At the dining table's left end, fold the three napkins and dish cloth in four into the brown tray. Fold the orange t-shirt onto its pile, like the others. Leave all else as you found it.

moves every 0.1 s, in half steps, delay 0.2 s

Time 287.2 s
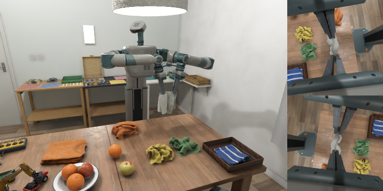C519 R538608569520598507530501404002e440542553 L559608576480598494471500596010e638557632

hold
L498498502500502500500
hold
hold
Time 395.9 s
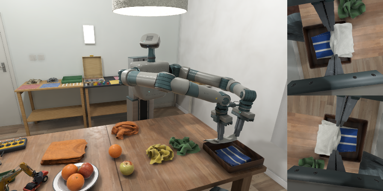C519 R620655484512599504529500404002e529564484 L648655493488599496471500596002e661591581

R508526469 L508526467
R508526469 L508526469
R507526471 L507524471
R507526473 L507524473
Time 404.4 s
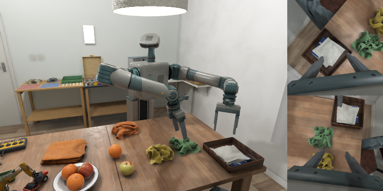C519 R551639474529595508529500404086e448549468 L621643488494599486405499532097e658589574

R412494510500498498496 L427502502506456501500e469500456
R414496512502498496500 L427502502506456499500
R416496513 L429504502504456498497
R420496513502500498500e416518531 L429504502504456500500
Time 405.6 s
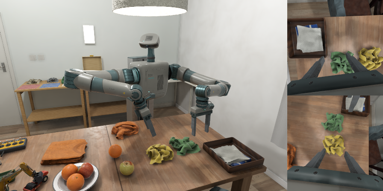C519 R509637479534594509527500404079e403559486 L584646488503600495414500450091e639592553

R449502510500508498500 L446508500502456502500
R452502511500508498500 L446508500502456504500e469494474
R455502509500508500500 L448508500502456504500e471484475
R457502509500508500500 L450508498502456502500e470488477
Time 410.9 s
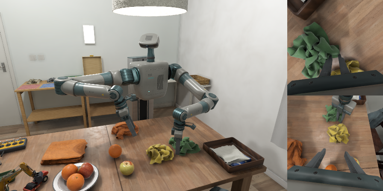C519 R487640483537593505512500401079e381574506 L555682490501600501474501403026e619612545

hold
L502504502502500500500
L502504502502500500492
hold
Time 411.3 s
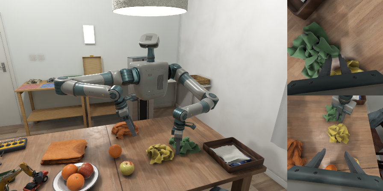C519 R487640483537593505512500401079e381574506 L555682490500600501474501403028e619613545

hold
hold
L500504502500500500492
hold
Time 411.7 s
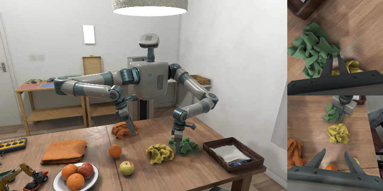C519 R487640483537593505512500401079e381574506 L555682490501600502474502403020e618612545

L500504502500500500494
L500504502500500502494
L500504502500500502495
hold
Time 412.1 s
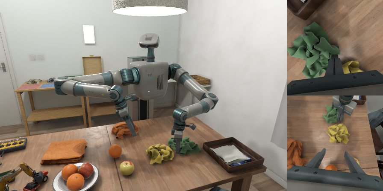C519 R487640483537593505512500401079e381574506 L555682490501600502474502403003e618612545

hold
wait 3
L500494502498500500500
L502482504496500502500
L502470504
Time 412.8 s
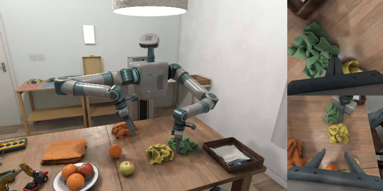C519 R487640483537593505512500401079e381574506 L555682490501600502474502403001e618612545

L502462504496500502500
L501460506
L503458508498500500500
L505454509498504500500
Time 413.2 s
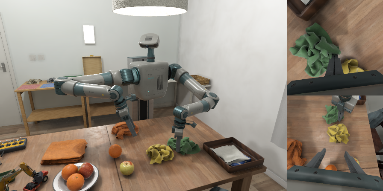C519 R487640483537593505512500401079e381574506 L556677490500600500474500403001e620610545

L507450511498506500500e514468498
L511444513500508500500
L514440518500508500500
L518436520500510500500
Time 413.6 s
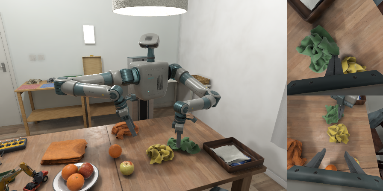C519 R487640483537593505512500401079e381574506 L556669491500600499472499404001e623605545

L520434520500510500500
L522432523500510500500
L522432523500508500500
L522432523500508500500e525458507
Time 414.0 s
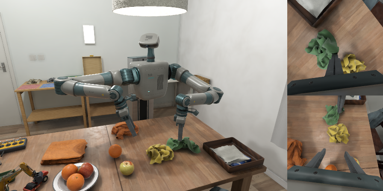C519 R487640483537593505512500401079e381574506 L560657494500600499466499406001e627599546

L520434522502510500500e526442505
L520434520502512500500e526428505
L520434520500514500500e523432507
L518434522500516500500
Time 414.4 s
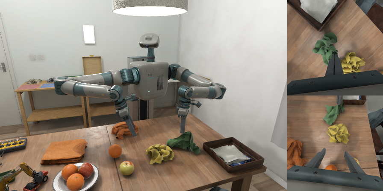C519 R487640483537593505512500401079e381574506 L563647497500600499461499408001e632590547

L518436522500518500500
L518436520500518500500e517446510
Re502498498 L518436520500518500500e519430512
L520436520500516500500e520432516
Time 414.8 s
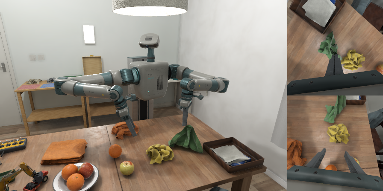C519 R487640483537593505512500401079e381574506 L566635501500600499452499412001e636580549

L520436522500516500500
L520438522502516500500
L520438520502518500500e512448515
L522440519500520500500e514438520
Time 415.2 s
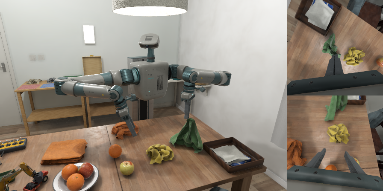C519 R487640483537593505512500401079e381574506 L570624504500600499443499418001e640570552

L522438519500520500500e514438522
L524440521500520500500
L524440519500520500500
L524442519500522500500e511454523
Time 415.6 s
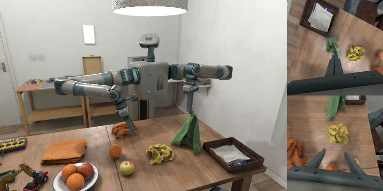C519 R487640483537593505512500401079e381574506 L574613507500600499433499426001e643559556

L526444519500522500500e513442530
L528444519500522500500e511448527
L526446517500520500500e509462523
L519462512500514500500
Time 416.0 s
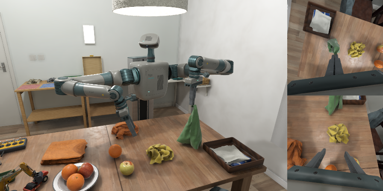C519 R487640483537593505512500401079e381574506 L578603510500600499424499435001e645551561

hold
hold
hold
hold
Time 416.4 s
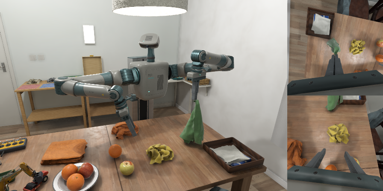C519 R487640483537593505512500401079e381574506 L581598511499600499420499440001e646548563

hold
hold
hold
hold
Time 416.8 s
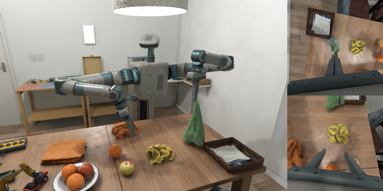C519 R487640483537593505512500401079e381574506 L581598511500600499420499440001e646548563

hold
hold
hold
hold
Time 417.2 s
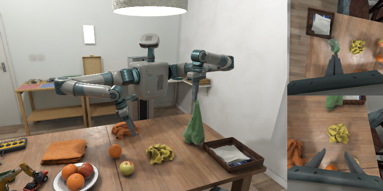C519 R487640483537593505512500401079e381574506 L581598511500600499420499440001e646548563

hold
hold
hold
hold
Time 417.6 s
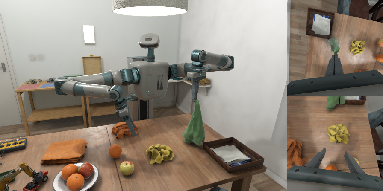C519 R487640483537593505512500401079e381574506 L581598511500600499420499440001e646548563

hold
hold
hold
hold
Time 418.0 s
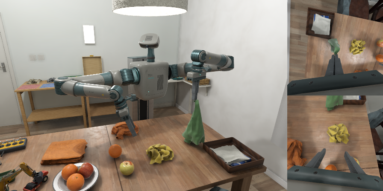C519 R487640483537593505512500401079e381574506 L581598511500600499420499440001e646548563

hold
hold
hold
hold
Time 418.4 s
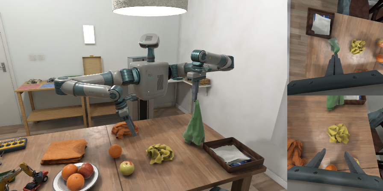C519 R487640483537593505512500401079e381574506 L581598511500600499420499440001e646548563

hold
R500494502 L502492504
R500482502e500484498 L502482504e498486498
R500466502e500466498 L500466504e498470498
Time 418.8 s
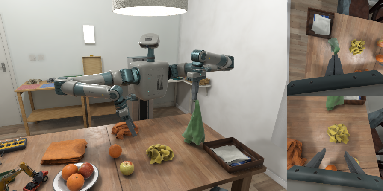C519 R487640483537593505512500401079e381574506 L581598511500600499420499440001e646548563

R502450504e502452498 L500452502e498456496
R502438504e502446498 L500440504e496448498
R500438504e502448498 L502438502e496446498
R500442502e502448498 L502442502e496448498
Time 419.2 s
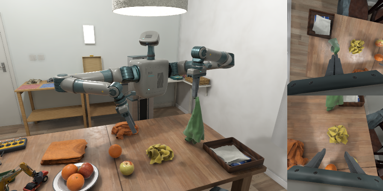C519 R487633483537593505512500401079e381567506 L581591511500600499420499440001e646541563

R500448502e502450498 L500448502e498452498
R502452502e502450498 L500452504e498456496
R502450502e502450498 L500450504e498454498
R502452504e502450498 L502452504e498454498
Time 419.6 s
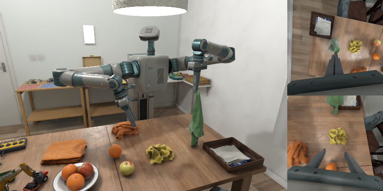C519 R487623483537593505512500401079e381559506 L581581511500600499420499440001e646532563

R502450504e502450498 L502452504e498454498
R500452504e502450498 L502452504e498456498
R500452502e502452498 L500454504e498456496
R500460502e502452498 L500460502e500460496
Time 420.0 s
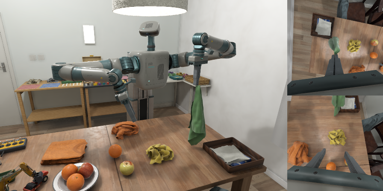C519 R487615483537593505512500401079e381550506 L581573511500600499420499440001e646523563

R502474502e502462498 L500474502e500472496
Re502478498
hold
hold
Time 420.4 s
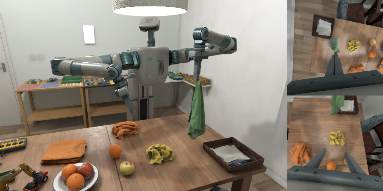C519 R487610483537593505512500401079e381544506 L580568511500600499420499440001e646518563

L502496504
hold
R500496504
hold
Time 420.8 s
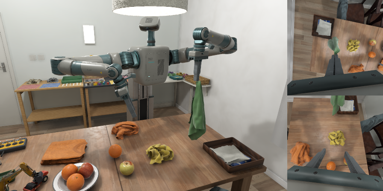C519 R487610483537593505512500401079e381544506 L581568511500600499420499440001e646518563

hold
hold
B496501498
B488502494
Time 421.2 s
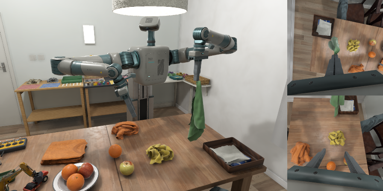C519 R487610483537593505512500401079e381544506 L581568511500600499420499440001e646518563

B477504490
B466506485
B456508480
B448509477
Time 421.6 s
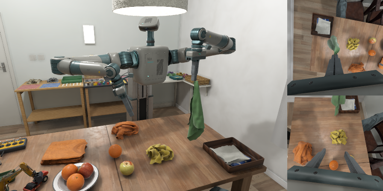C519 R478610495537593504508500400079e374544519 L573568519499600500418499443001e641517568

B442510474
B439511472
B437512471
B437512471
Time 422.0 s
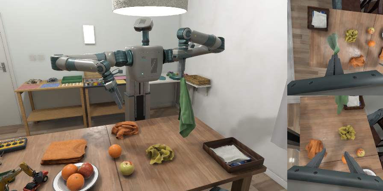C519 R461610519538593501501500400079e358544554 L557567537500600499414499449001e628517581

B438512471
B441511473
B447510476
B455509479
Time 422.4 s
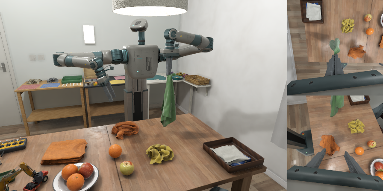C519 R443610550538593497493500400079e344544593 L541567559500600499410499457001e615518597

B463507483
B472505487
B483503492
hold
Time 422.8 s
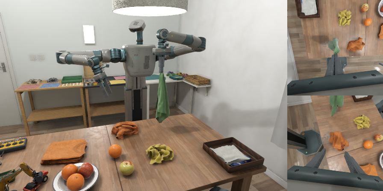C519 R433610571537593495487500401079e337543618 L531567575500600499408499462001e608518608

hold
B500500500
hold
hold
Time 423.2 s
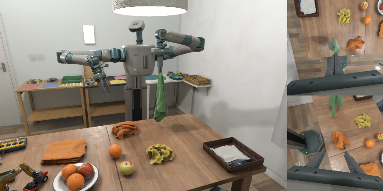C519 R433610571537593495487500401079e336543620 L531568574499600500407499462001e607518609

hold
hold
hold
R531506495500496496500 L510500499
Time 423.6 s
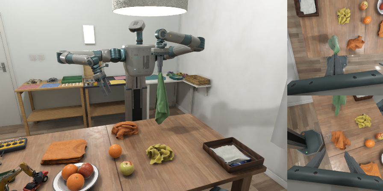C519 R433609572537593495487500401079e336544621 L531567576499600499407499462001e607517609

R559512495501492490500 L518498502500502500500
R579516495501488488500 L526496505e515496512
R583516495502488486497 L528498505500504500500e515490514
R585516496500488486500 L528496505e515490514
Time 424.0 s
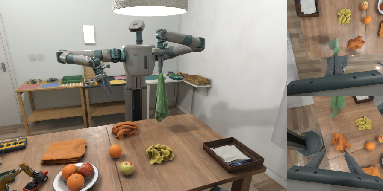C519 R442612571542591498492501400079e339541614 L534567575500600500407499463001e609518610

R583516495500488486500 L524496505500504500500
R583516495500488486500 L524496503
R583516493502488486500 L526498503500502500500
R585516494502488486500 L526498503500502500500
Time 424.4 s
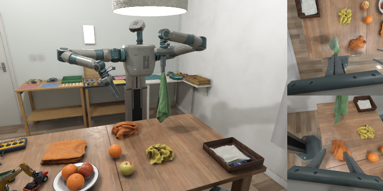C519 R455615569548587501498502400076e346537602 L537567575500600500406499465001e612516613

R583516493500488486497e558494432 L526498503500504500500
R583516495500488486500e560496434 L526496503
R581516495500488486500e559504438 L526496505500504500500
R583516495502488486500e561512438 L526496505
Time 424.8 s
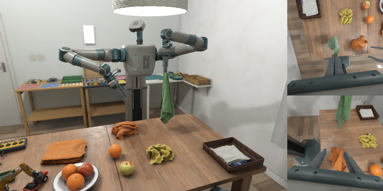C519 R470618567555583506506503400073e356536590 L542567575500600500406500466001e615517615

R583516493502488484500e561516442 L526496505
R583516493500488484500e563518445 L526496503500502500500e515494514
R583516495500488486497 L526498503500504500500e514490516
R583516495500488486497 L524496503
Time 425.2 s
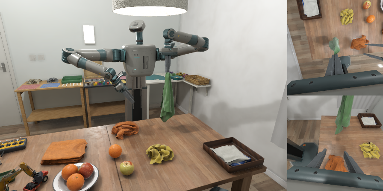C519 R486622565562577511515503401073e366538580 L547567575500600500405500468001e618517617

R583516495500488486500 L526496505
R581516495502488486500 L526496505500502500500
R581516493502488486500 L526498503500504500500
R581516493502488486500 L524498503
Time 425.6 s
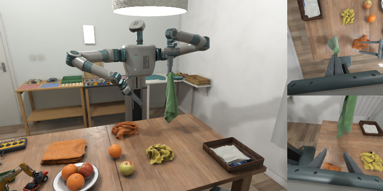C519 R500625564567572517523502403070e377543572 L551566575500600500405500469001e621516620

R577514495500488486500e562548469 L524496503
R555510498 L516496504500502498500
hold
L502498504
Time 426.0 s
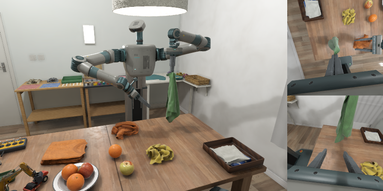C519 R512628563571567522529500404070e387551566 L555566575500600500404500471001e623517622

hold
hold
hold
hold
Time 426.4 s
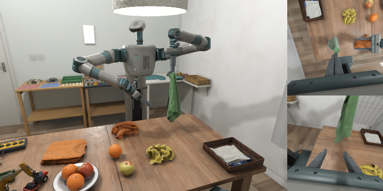C519 R513628563571567521529500404070e387551566 L554566575500600500404500471001e623517622

hold
hold
hold
hold
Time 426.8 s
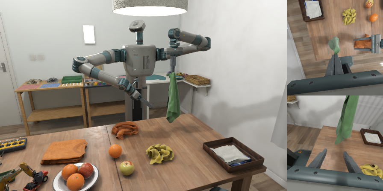C519 R513628563571567521529500404070e387551566 L555566575500600500404500471001e623517622

hold
hold
hold
hold
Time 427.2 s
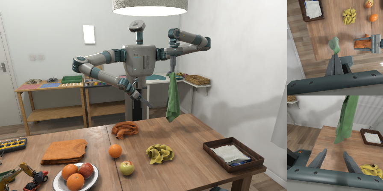C519 R513628563571567521529500404070e387551566 L555566575500600500404500471001e623517622

hold
hold
hold
hold
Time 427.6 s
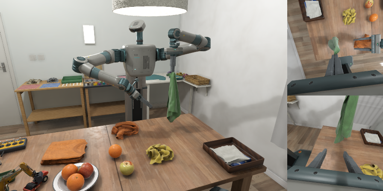C519 R513628563571567521529500404070e387551566 L554566575500600500404500471001e623517622

hold
hold
hold
hold
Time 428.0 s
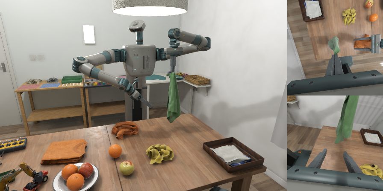C519 R513628563571567521529500404070e387551566 L554566575500600500404500471001e623517622

hold
hold
hold
hold
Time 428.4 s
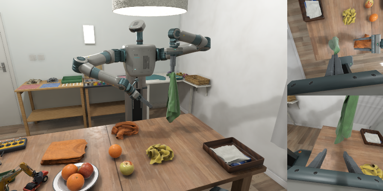C519 R513628563571567521529500404070e387551566 L555566575500600500404500471001e623517622

R519500508503496492492
R537502512506494485484
R551504516508492481500
R553504516508492479493
R554504518508490479500
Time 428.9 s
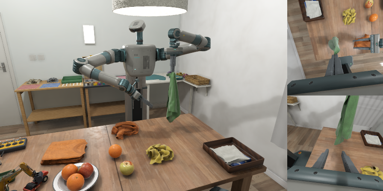C519 R516629564574563525531500405054e389558566 L554566575500600500404500471001e623517622

R552504518509490477492
R552504518509492477500e536578506
R552504518508492479493
R553502516508492479500
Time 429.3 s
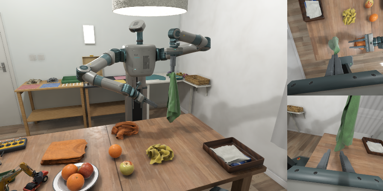C519 R527630566580550533538501407040e394572566 L555566575500600500404500471001e623517622

R552504518508492479492
R553504516509492477500
R549504516508492479500
R533502512506494485500
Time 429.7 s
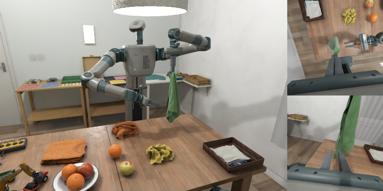C519 R535631569583539539542501409024e401585568 L555566575500600500404500471001e623517622

hold
hold
hold
hold
